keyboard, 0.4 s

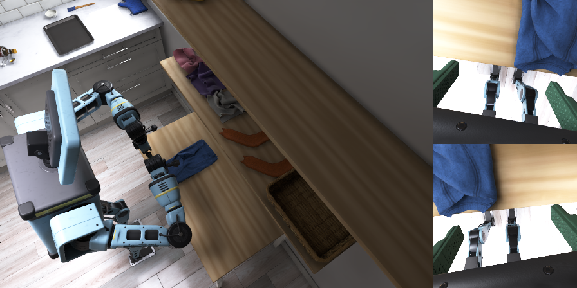R -264 1270 528, 5 100 5, 62 1 -78, 110. L -371 1272 700, 6 100 4, 47 1 -88, 110. Base. Camera 2236, -1 87 50, 100 1 0

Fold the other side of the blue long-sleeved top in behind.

R> d4 f2 s6 i1 q8 l1 L> d5 f24 s12 e15 l3 x31
